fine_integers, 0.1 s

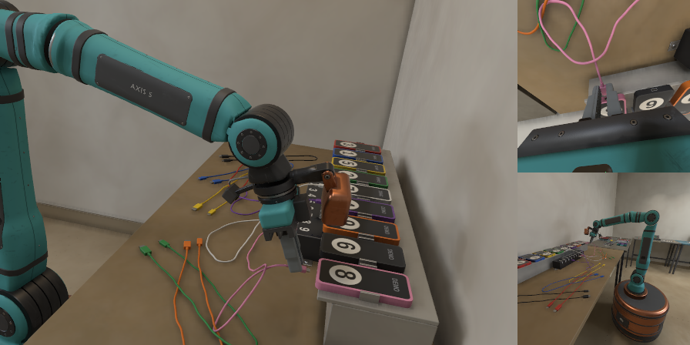R 625 -222 120, 35 -9 -93, 25 97 0, 11. Camera 494 -807 513, 8 92 -37, 99 -5 10
62531,-22152,12019,3484,27555,-682,1129

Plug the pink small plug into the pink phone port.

62738,-22220,11941,3481,27547,-680,0
